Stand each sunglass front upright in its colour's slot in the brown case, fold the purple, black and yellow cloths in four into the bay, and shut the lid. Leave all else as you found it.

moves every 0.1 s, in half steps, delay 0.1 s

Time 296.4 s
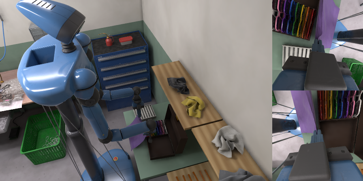C541 R489834495484592535597508525002e423769449 L474834542503590457403492476002e395769552

R514508504 L514508504500500502500
hold
hold
R500498500
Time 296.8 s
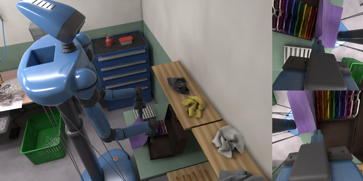C541 R491835495483593534597508524002e426769449 L476835542502590457403491476002e397769552

hold
hold
hold
hold
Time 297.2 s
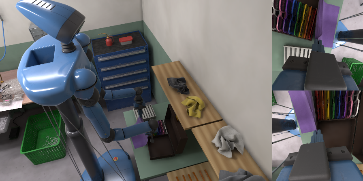C541 R491835495483593534597508524002e426769450 L476835542502590457403491476002e397769552

hold
hold
hold
R494504496500502498500 L494504498500500498500
R490510496502502494500 L490510496502500494500
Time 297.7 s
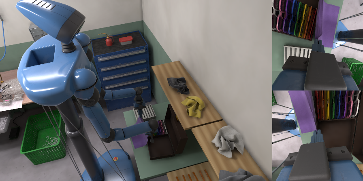C541 R491835495484593534597508524002e425769449 L475836542503590457403491476002e397769552

R488514496502500492500 L486514494504500492500
R484516494502500490500 L484516494504500490500
R482516494502500488500 L482516494504500488500
R482516494502500488500 L480516494506500488500
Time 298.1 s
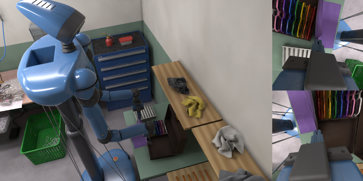C541 R488838494490593535597501524002e421769448 L473839541508591459403498476002e392769551

R480518494502500488500 L478518494506498488500
R478518492502500486500 L478518492504498488500
R476518492502500484500 L474518492504500486500
R474518492502502484500 L472518492506500486500
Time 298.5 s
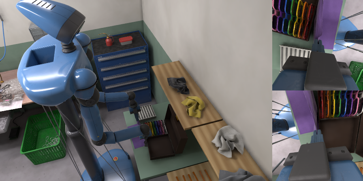C541 R483842493499593537597491524002e412769445 L468843539517591462403508475002e383769550

R474518492502502484500 L472518492506500486500
R472518492502500484500 L470518493506500484500
R472518494504500484500 L470518493506498484500
R472518494504500484500 L470518493506498484500
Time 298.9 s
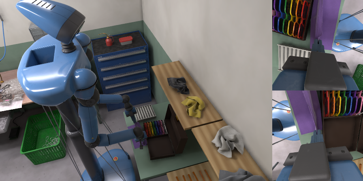C541 R478846491511592538595479523002e402768440 L461847538527590466405520476002e372767549

R472518494502500484500 L470518493506500486500
R472518492502500484500 L472518492506500486500
R474520492504502484500 L472518492506498484500
R474520494504502484500 L472518492506498484500
